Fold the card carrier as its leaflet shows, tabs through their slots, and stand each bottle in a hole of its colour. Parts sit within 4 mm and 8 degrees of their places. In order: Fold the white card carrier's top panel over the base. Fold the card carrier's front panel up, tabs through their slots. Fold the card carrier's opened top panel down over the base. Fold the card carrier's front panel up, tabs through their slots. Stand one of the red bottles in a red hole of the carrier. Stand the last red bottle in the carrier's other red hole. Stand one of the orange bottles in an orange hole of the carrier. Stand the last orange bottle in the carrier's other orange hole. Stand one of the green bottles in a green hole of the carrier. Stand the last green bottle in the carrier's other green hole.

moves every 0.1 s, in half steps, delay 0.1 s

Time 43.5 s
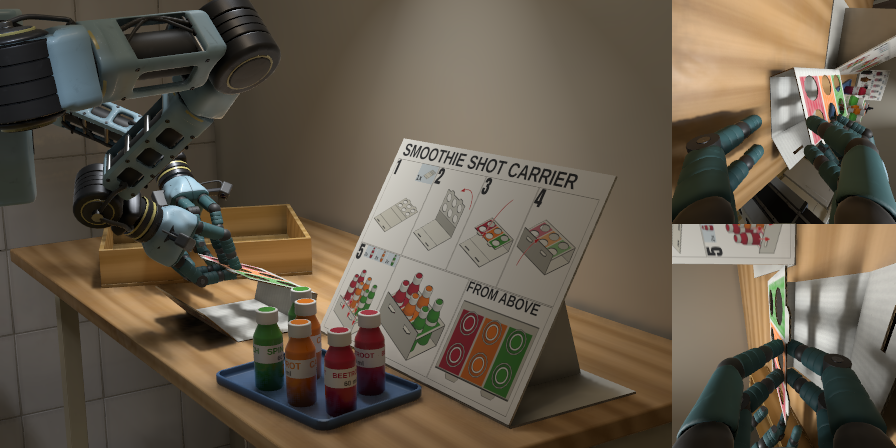C512 R457596629571556543452583472000t519494630i519507631m481507631r481494631e468515577 L446598663538567436535426442045t518531631i519469631m481469631r481531631e355530704

hold
hold
R497502497 L503500484497500497500
R495504496500502500500 L510504470495500496500e517504500
R492512493 L523510446491500495500e530512498
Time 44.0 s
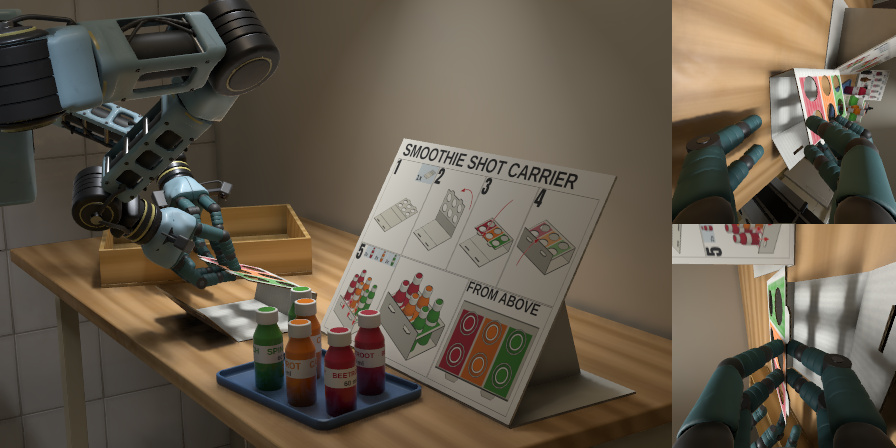C512 R457596629571556543452583472000t519494630i519507631m481507631r481494630e468515577 L446598663538567436534426443045t518531631i519469631m481469631r481531631e355530704

R491518490 L534514431489500494500e544518496
R489522490 L541522419489500494500
R487522489501500498500 L544526420491500495500
R486524491 L535530436
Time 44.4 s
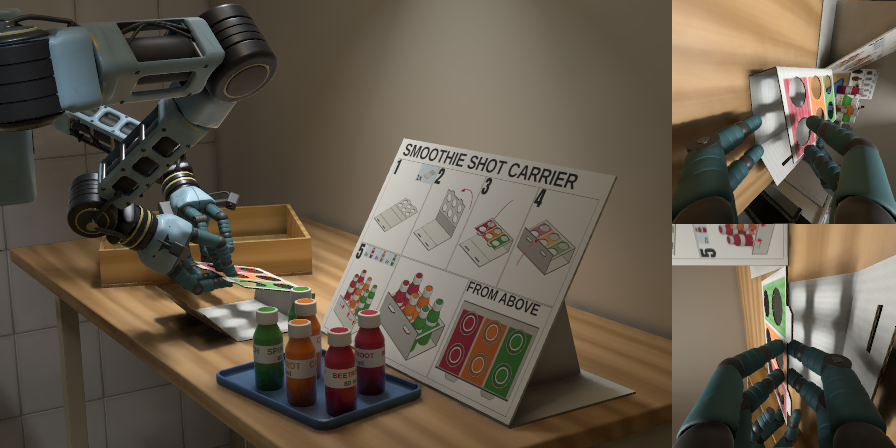C512 R456599628571556542452583472000t519494630i519507631m481507631r481494630e467517579 L451600653540562432532422447045t518531631i519469631m481469631r481531631e361533703

R486524491 L524534455499500497500
R488522492t500509496i500480489r500517491 L511534474
R490520492 L505534485
L503532491
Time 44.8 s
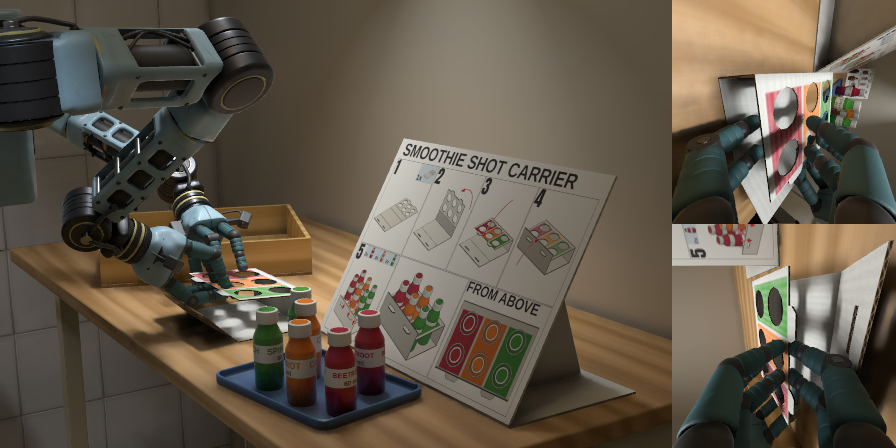C512 R454602627572554543453584473000t519494630i519507631m481508632r481494630e466521580 L456606645540560431531420448045t518531631i519469631m481469631r481531631e368538701

R496506494 L502528494
L501520496
hold
L502514494i500496501m500495501
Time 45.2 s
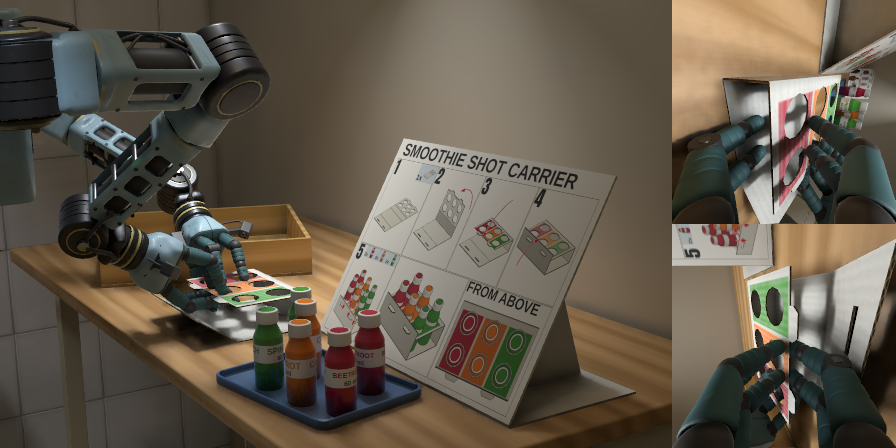C512 R453604626572554543453584473000t519495629i519508632m481508632r481495630e465523581 L456609644541560431530420448045t518533631i519472630m481473630r481533631e369540701

Li500494501r500496499
Rt500508497i500479488m500478488r500516492 Lt501496499i500493501m500492501
R499498497 Lt501495499i500492501r500495499
R501500498500500500500 Lt501494499i500491502m500490502r500494500
Li500490502m500489502
Lt501494500i500489502m500488502r500493500
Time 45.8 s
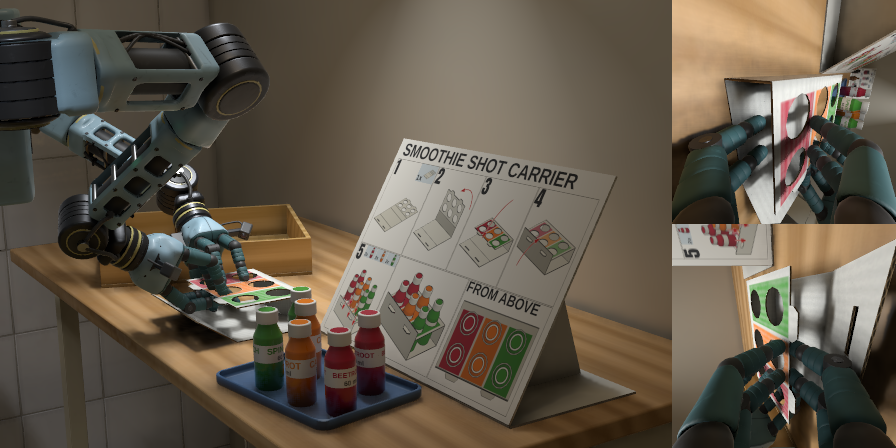C512 R453604626572554543453584473000t519494630i519508632m481508632r481495630e465523581 L456609644541560431530420448044t519533631i519473630m481474630r481533631e369540700

Lt500494500i500488502m500488502
Rt500507497i500480489m500480489r500514494 Lt500494500i500488502m500487502
Rt500503499i500491496m500491496r500507498 Li500487502m500486502r500494500
R499496496t500499500i500501500m500501500r500499500 Lt500494500
Rt500497500i500502500m500502500r500497500 Li500486502m500485502r500494500
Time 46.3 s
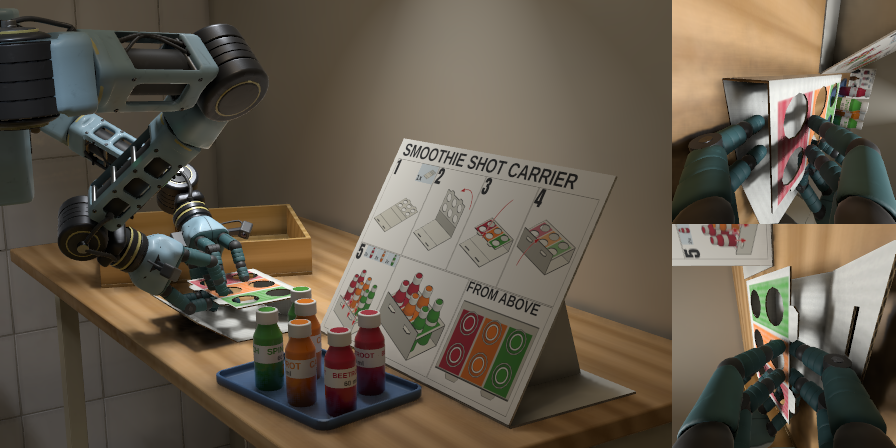C512 R453604626573554543454584473000t519494630i519510632m481510633r481494630e465523581 L456609644541560431530420448043t519532631i519472631m481472631r481531631e370540701

R499496497t500495500i500504499m500504499r500495500 Li500486501r500494499
R499496497t500486500i500512498m500512498r500486500 Li500485501m500484501
Rt500489501i500512498m500512498 Lt500495499r500495499
Rt500492501i500510498m500510498 Li500484501m500483501
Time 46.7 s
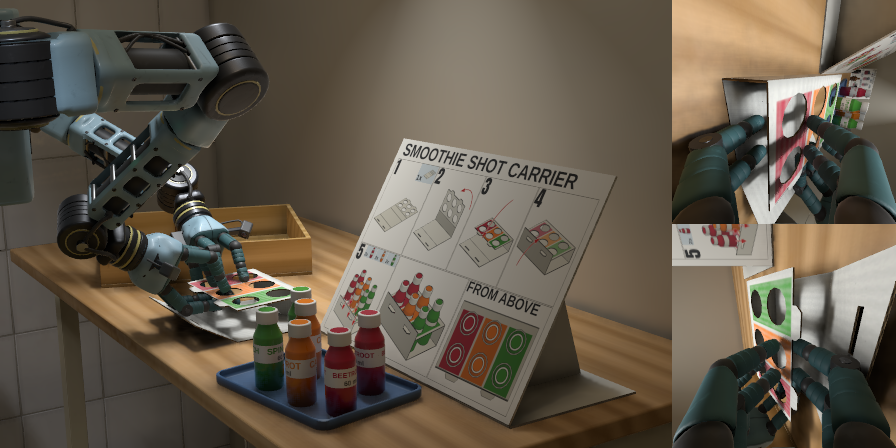C512 R453604626572554543453584473017t519485630i519518632m481518632r481486631e465523581 L456609644541560432530420448042t519530631i519472631m481472631r481529631e370540701

Ri500506498m500504499r500496501 Lm500482501r500499500
Rm500499500 Li500482501r500503500
Ri500501499m500497500 Lt500498499m500481501r500504500
R501498498t500499500 Li500481501m500480501r500504500
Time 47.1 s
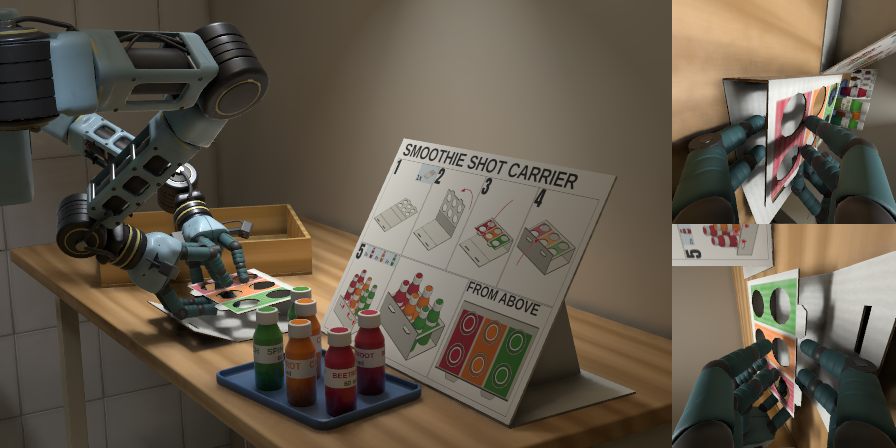C512 R453604626572554543453584473028t519480631i519525630m481523631r481480631e465523581 L456609644541561432531421448041t519529631i519472631m481472631r481528631e370540701

R499496497i500499500 Lm500479501
R490490492i500498501 Lt500499500i500480501
R478482484499502502500i500497501 Li500479501m500478501
R460470474499502504500i500497501 Lt500500501m500477501
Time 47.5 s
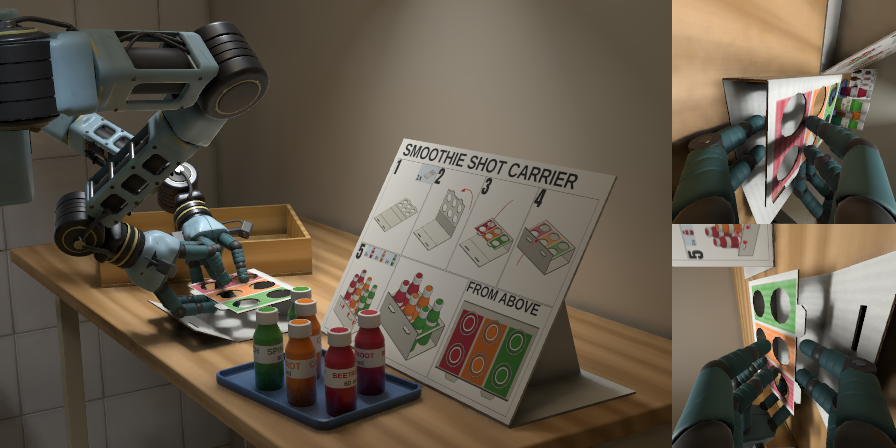C512 R452603625572554543453584473028t519479631i519523630m481521631r481479631e465522581 L456609644541561432531421448041t519529631i519472631m481472631r481530631e370540701

R445460464496500505500 Li500478500
R437478462496500505500 Li500478500m500476500
R439510462 Lt501500500i500477500m500476500
R464534477 Li500477500m500476500
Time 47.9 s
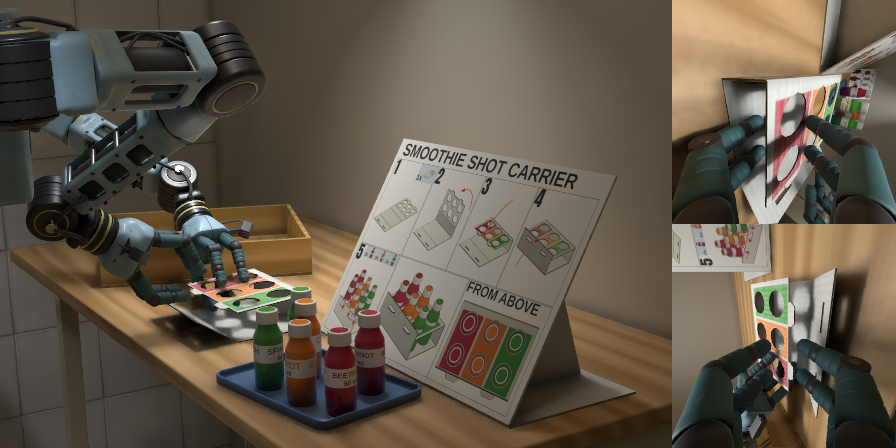C512 R443598620571557542451582471026t519479631i519521631m481521631r481479631e465522582 L456609644541561432531420448042t519529631i519471631m481471631r481531631e370540701

R497542497 Lt500501500i500477500m500475500
R523524512 Li500477500
R538498519e511476491 Li500476500m500475500
R542478521 Lt500501500m500474500
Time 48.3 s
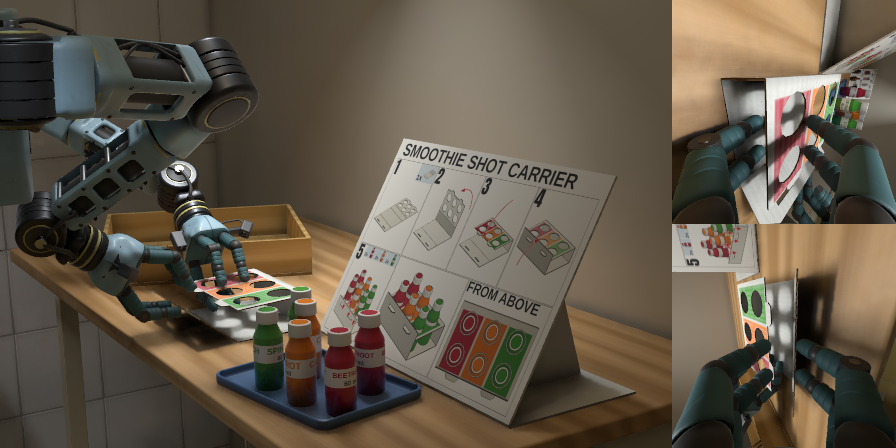C512 R441603619571557541451582471025t519479631i519521631m481521631r481479631e462527584 L456609644541560432530420448044t519530631i519471631m481471631r481531631e370540701

R540470520
R530476517 Li500475500
Lm500473499
R509494503
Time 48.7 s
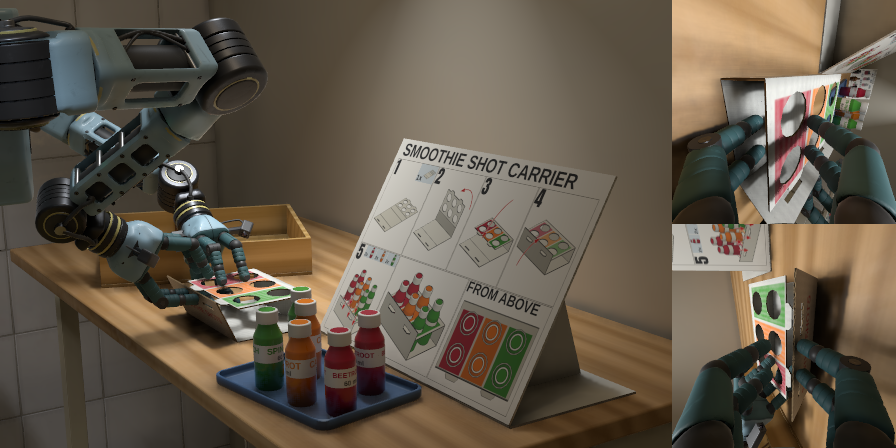C512 R447599622571557541450582471026t519479631i519521631m481521631r481479631e465521581 L456609644541560432531420448045t519531631i519470631m481471631r481531631e370540701

Rm500499500 Li500475499
Ri500499500 Li500474499m500473499
Lt499500500
Rm500498500 Lm500473499
Ri500498500 Lm500472499
R504502501 Li500474499r500500501
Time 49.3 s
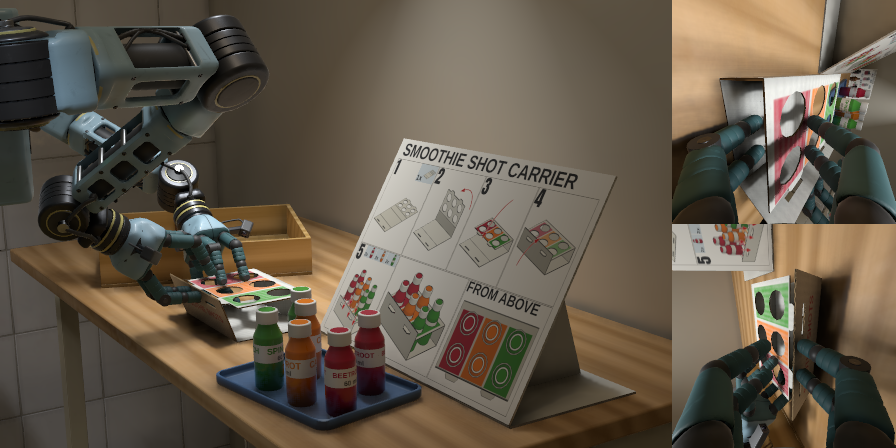C512 R447599623571557541451582471026t519479631i519521631m481522631r481479631e465520581 L456609644541560432531420448046t518531631i519470631m481470631r481531631e370539701

R505502504m500498500
Lr500500501
hold
Lt500499500
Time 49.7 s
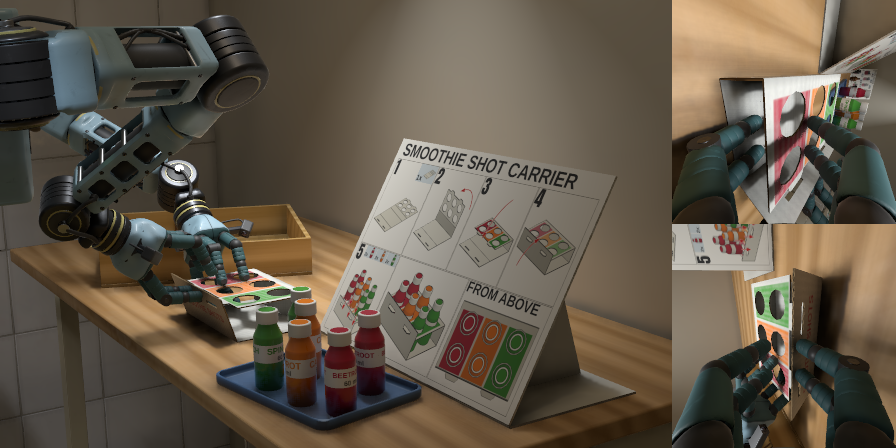C512 R448599623571557541451582471025t519479631i519520631m481520631r481479631e465520581 L456609644541561432531420448046t518531631i519470631m481470631r481531631e370539701

Li500473499m500471499
Lt501499500
R504500501 L499520497498500499500
R509498505 L499520497496500499500m500471498r500500499
R514496509 L499520497494500498500
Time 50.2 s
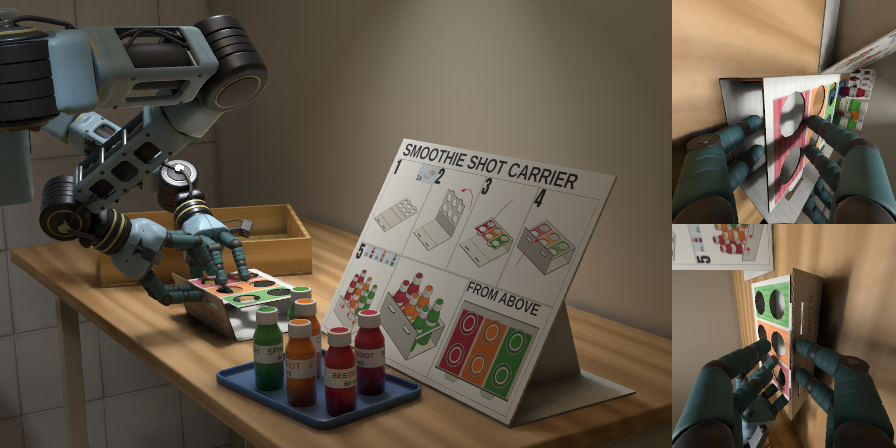C512 R448599623571557541451582471025t519479631i519520631m481520631r481479631e465520581 L456609644541560431530420448046t519531631i519469631m481470631r481531632e370539701

R515496512 L499520497494500498500
R514496509 Lt500499499
R513498506 L499520497500500500500
R511498506 L501520496503500503500r500499500
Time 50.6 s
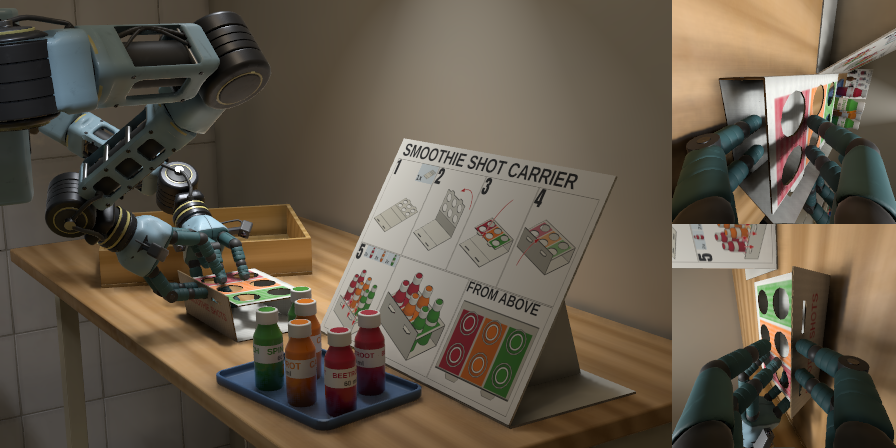C512 R450598625571557541451582471025t519479631i519520631m481520631r481479631e466519580 L456608644542559430530419449046t519531631i519469631m481469631r481532631e369540700

Ri500500501 L501520496505500504500
R508498503 Lm500471498
R508500503 L499520497500500500500r500499500
R509500503m500499500 L498520499496500499500t499500501r500499500
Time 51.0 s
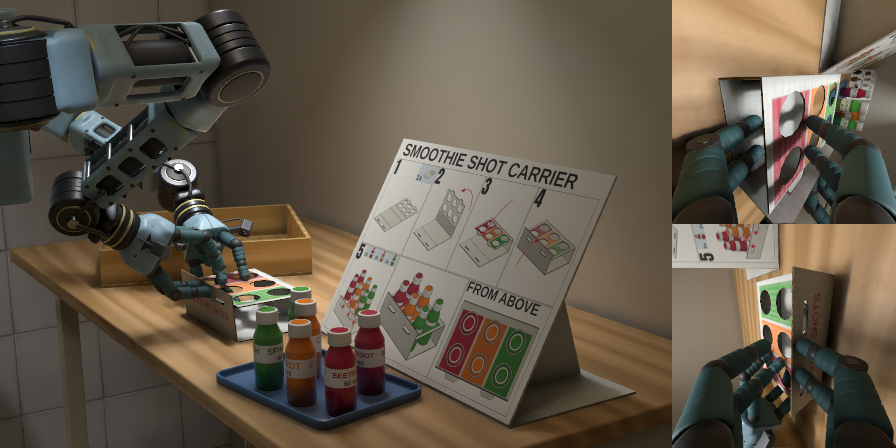C512 R451598625571557541451582471025t519479631i519521632m481520631r481479631e467519579 L456609643541561432531421447045t519530630i519469631m481469631r481531631e370539701

R511500506i500500499 L498520499494500498500
R513498506 L498520499494500498500t499501501
R513498506
R513498506i500499499m500499499
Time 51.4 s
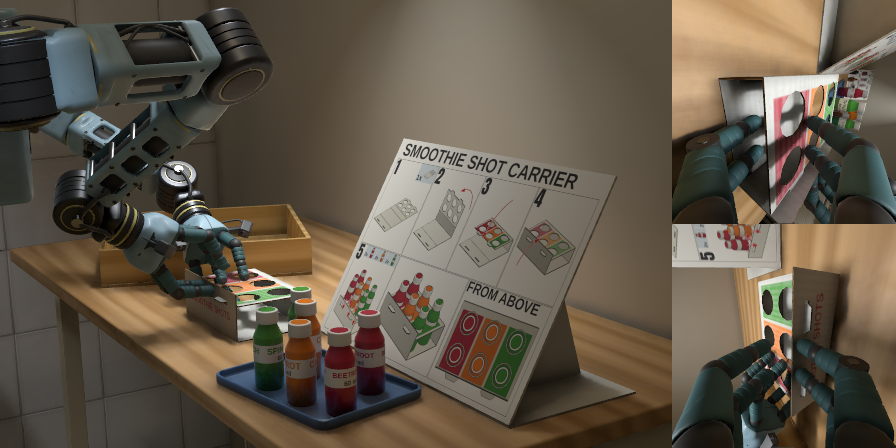C512 R452597626571557541450582471026t519479631i519521631m481521632r481479631e467518579 L456608644542559431530419449046t518531631i519469631m481469631r481531631e369540700

Lt501500500
Lm500471499
R508502503500500500500i500497499m500496499
hold
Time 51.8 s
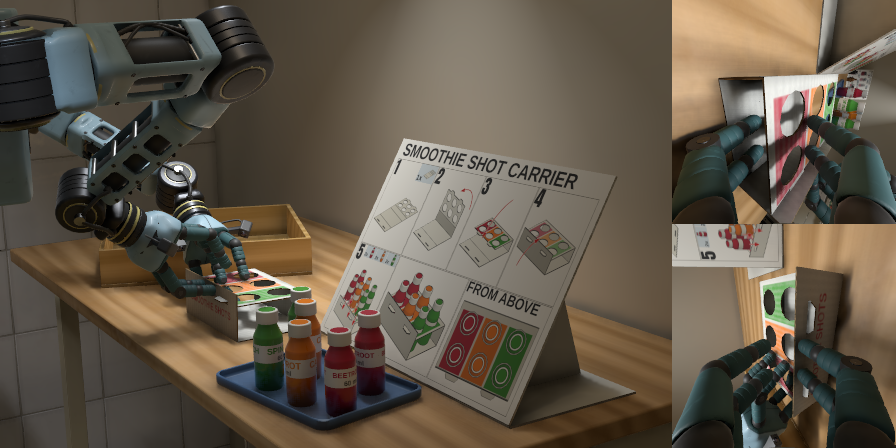C512 R452597626571558541450582471027t519479631i519523631m481523631r481479631e467518578 L456608644542559431530419449047t519532631i519469631m481469631r481531631e369540700

Ri500496499m500495499
Lr500498501
R499496497500500500500i500495499m500495499
R485488488499500502500i500495500m500494500
R477468480495500509500
R477440473490500518500i500499500m500499500
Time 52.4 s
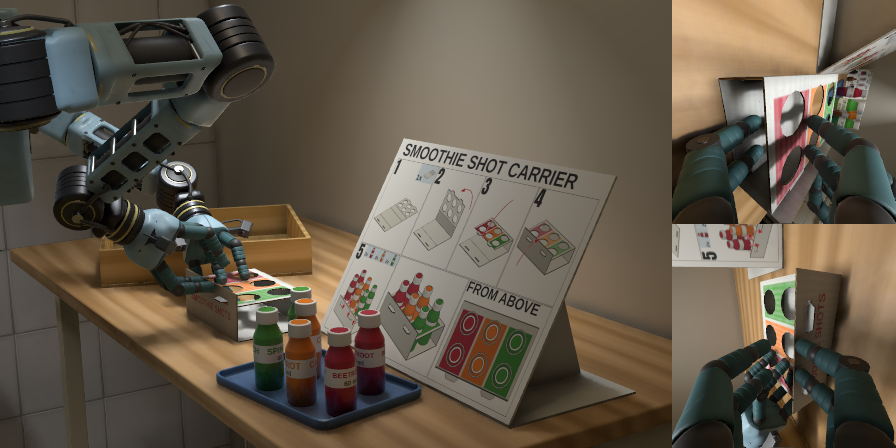C512 R451596625570558541450581470023t519479631i519519631m481519631r481479631e468517578 L456608644542559431530419449047t519531631i519469631m481469631r481531632e369540700

R493426466484502528500i500502500m500502500 L499514497r500499500
R512426458479502535500m500503500 L499506497r500499499
R539444442481504538500e559438372 L499498496499502502500
R565466423481504536500e556450344 L499490497
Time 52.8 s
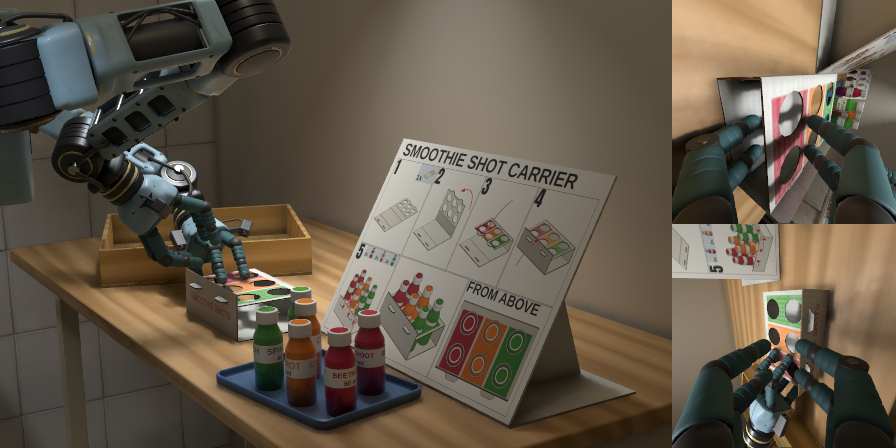C512 R450585619560572534438569464024t519479631i519520631m481520631r481480631e473510569 L456608643541559430530419449049t519531631i519467632m481467632r481530631e369540701

R582484408484506535500e546462321 L498484499501500503500i500478498m500475498r500501500
R589494400485508533500e532478308 L496482499i500482498m500479498
R592498398485508531500e510488309 L496484499502500501500i500488499m500485498
R593500396485508531500e491502317 Li500495500m500492499
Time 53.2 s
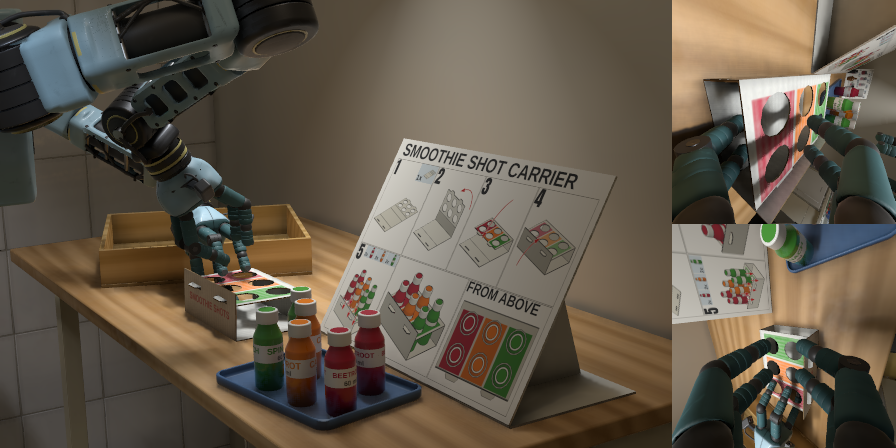C512 R463583604546585525424552460025t519479631i519520631m481521631r481480631e482502542 L457605643541560431531420449063t519531631i519452631m481452632r481531631e369538701

R593502396488508530500 Li500502500m500498499
R594502399488508530500e464536340 Li500507500m500504500
R595502397486508529500 Li500515500m500508500
R596502398486508529500e455548390 Li500516500m500516500
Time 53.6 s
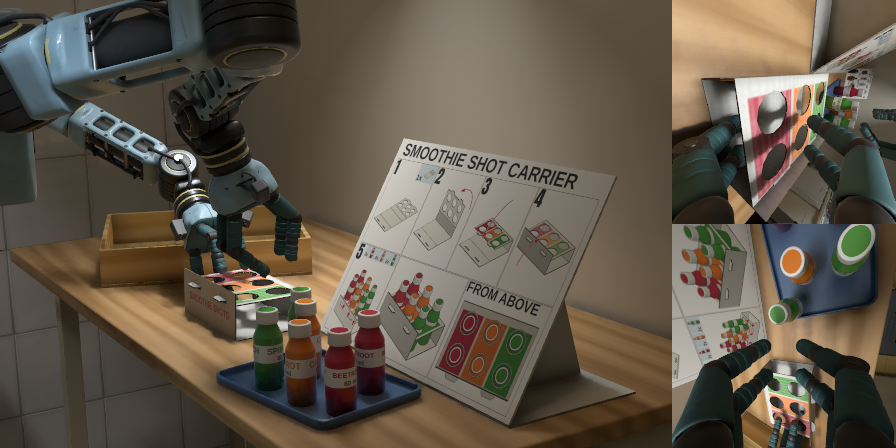C512 R479583588531594517415535460025t519479631i519520631m481521631r481480631e479504511 L457604643540560431531420448062t519531631i519453631m481451631r481531631e368537701

R597502396486508529500e457542411 Li500513500m500516500
R595504395484508528500
R595504397484508528500 Lm500507500
R591502402485508526500
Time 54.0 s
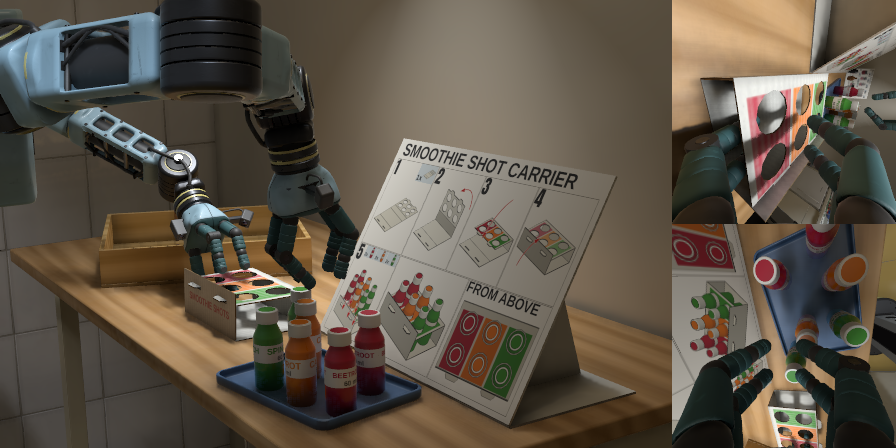C512 R495584570515599508409517462025t519479631i519520631m481521631r481480631e471511494 L457604643540560431531420448048t519531631i519468631m481467631r481531631e368537701

R580502413486508523500 L498500499
R562500430489506520500
R541500455492504512500
R520498477
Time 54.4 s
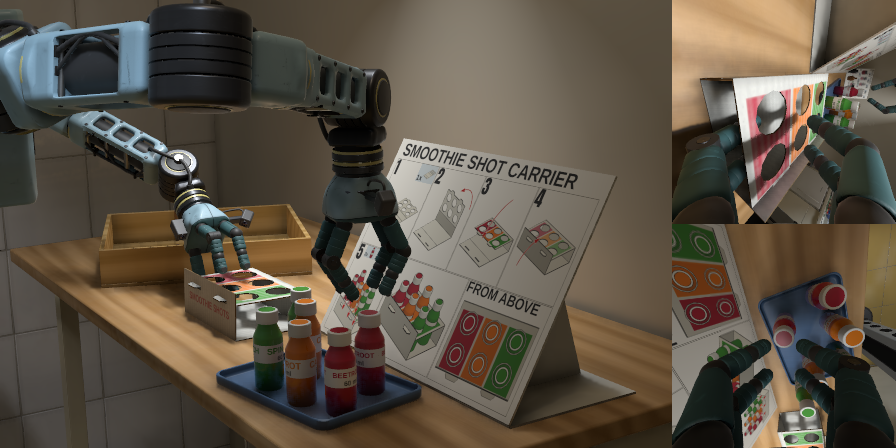C512 R507584557501600502406501465025t519479631i519520631m481521631r481480631e469514491 L457604643540560431531420448047t519531631i519468631m481469632r481531631e368537701

hold
hold
R498500499
hold
hold
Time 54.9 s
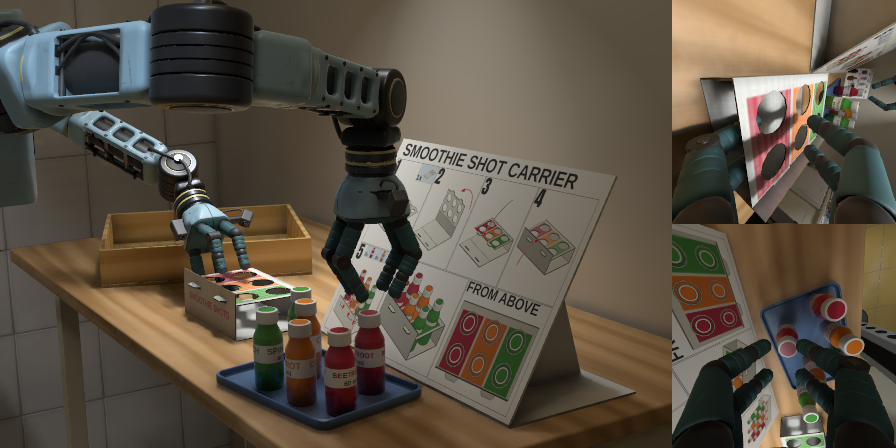C512 R509584555500600500406500465025t519479631i519520631m481521631r481480631e469514491 L457604643540560431531420448047t519531631i519468631m481469632r481531631e368537701

hold
R496498501 L497500501
R494498500
hold
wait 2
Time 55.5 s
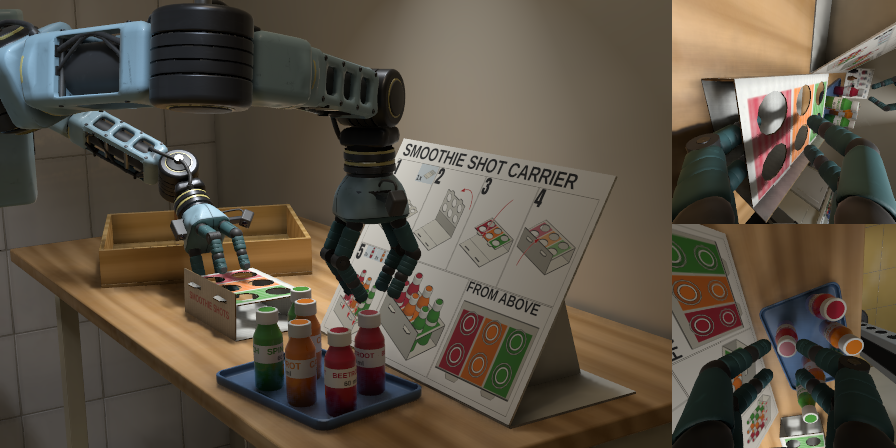C512 R509584555500600500406500465025t519479631i519520631m481521631r481480631e469514491 L457604643540560431531420448047t519531631i519468631m481469632r481531631e368537701

L497500503
R496506499 L488498515502500501500
R494512498 L479496531506500502500
R492518497 L466488550513500506500
R491522497 L457478557518500510500
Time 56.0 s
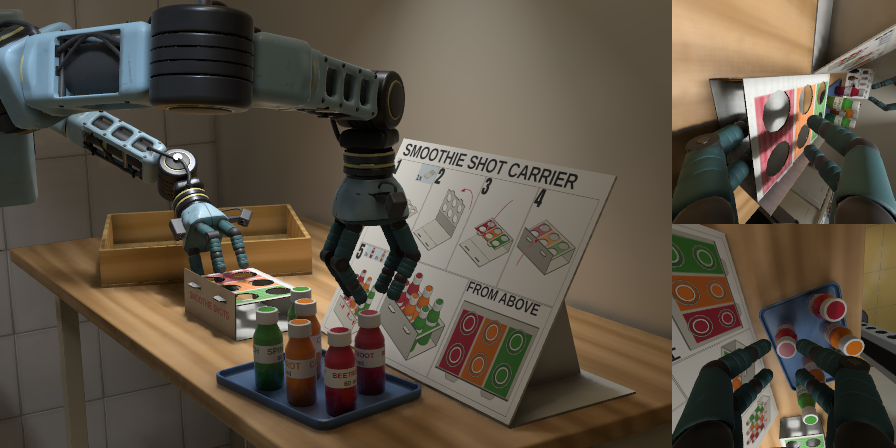C512 R509585555500600500406500465025t519479631i519520631m481521631r481480631e469514491 L455604645540561431531421448047t519531631i519468631m481469632r481531631e367537702

R491528495 L459456545526500515500
R493534496 L465434522531500519500
R495536496 L475416500536500523500
R497536497 L475408487538500524500e511426506
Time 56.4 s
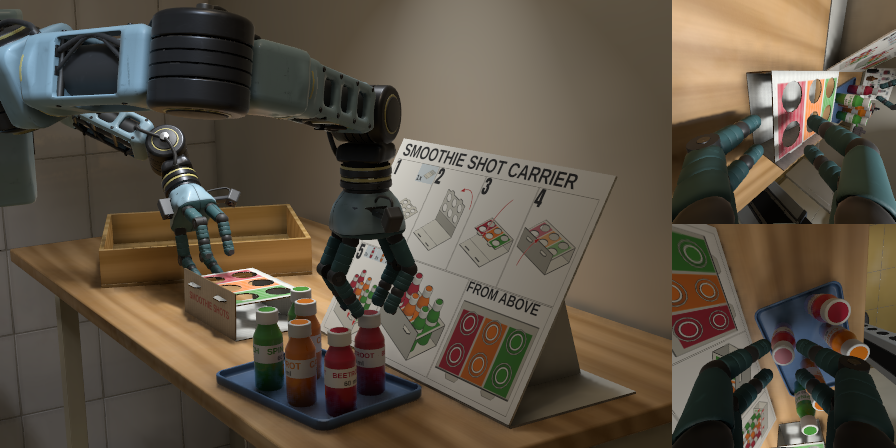C512 R508589554500600500406500465025t519479631i519520631m481521631r481480631e469515491 L449598653535572440536430438047t519531631i519468631m481469632r481531631e361529704

R499532497 L458414498535500521500e491434501
R496530499 L437426517530500517500
R496526501 L414452542520500511500
R496520501 L401474561
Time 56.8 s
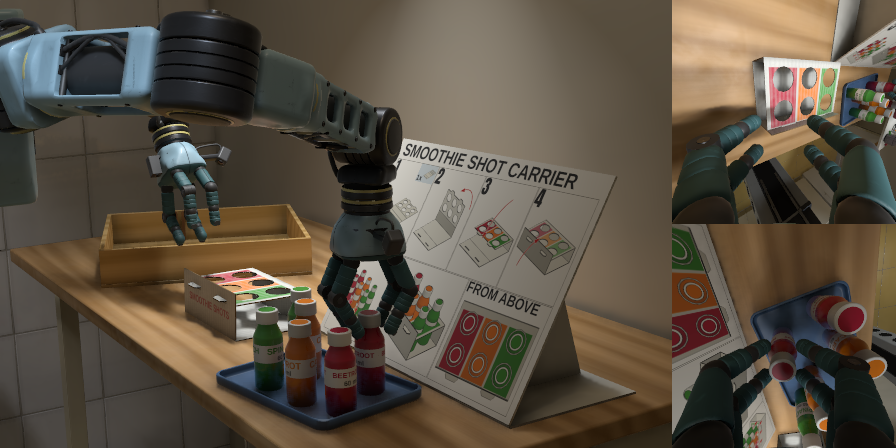C512 R508595554499600500406499466025t519479631i519520631m481521631r481480631e470516492 L443585653526586456544449426047t519531631i519468631m481469632r481531631e359518705

R496518501 L398490569
R497514501 L405496569
L421500557
L439500542
